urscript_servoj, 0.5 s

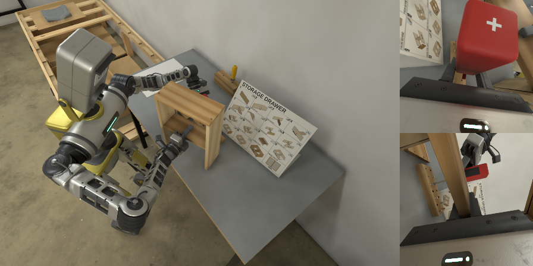R joints 89 16 -118 112 -53 -37 46, 381 166 175, 31 95 0, 0 0 100, 15. L joints 1 51 23 121 85 -87 -28, 404 310 152, 47 -52 -71, -75 -66 -1, 42. Torso joints 367. Base. Camera 596 -438 1001, -16 58 -80, 96 27 0
servoj([1.5477, 0.2851, -2.0636, 1.9631, -0.9221, -0.6440, 0.8055]) # right
rq_move(221) # right
servoj([0.0089, 0.8848, 0.3985, 2.1097, 1.4881, -1.5218, -0.4875]) # left
rq_move(158) # left
set_torso([0.367])
set_base([0.000, 0.000, 0.0000])

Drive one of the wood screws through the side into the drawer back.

servoj([1.5546, 0.2831, -2.0644, 1.9657, -0.9106, -0.6426, 0.8009]) # right
rq_move(255) # right
servoj([0.1303, 0.9723, 0.3775, 2.1071, 1.5718, -1.5742, -0.3902]) # left
rq_move(182) # left
set_base([0.000, 0.000, -0.0003])
